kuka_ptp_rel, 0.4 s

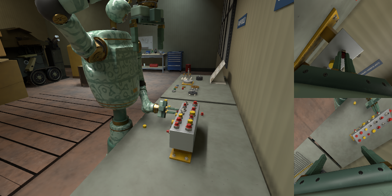R joints 142 59 -114 103 -110 131 -161, 382 -333 1383, 0 0 -100, 42 91 0, 110. L joints 4 9 -58 83 -72 -68 65, 417 42 965, 100 1 -1, 1 51 86, 11. Torso joints 494. Base. Camera 588 -859 1395, -36 87 -34, 93 37 -4

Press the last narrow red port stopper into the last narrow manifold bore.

R: PTP_REL {A1 0.05, A2 0.03, A3 0.03, A4 0.10, A5 0.01, A6 0.03, A7 0.06}
L: PTP_REL {A1 -0.33, A2 0.00, A3 -0.11, A4 0.13, A5 -0.32, A6 -0.35, A7 0.19}
L: GRIP(25.9)
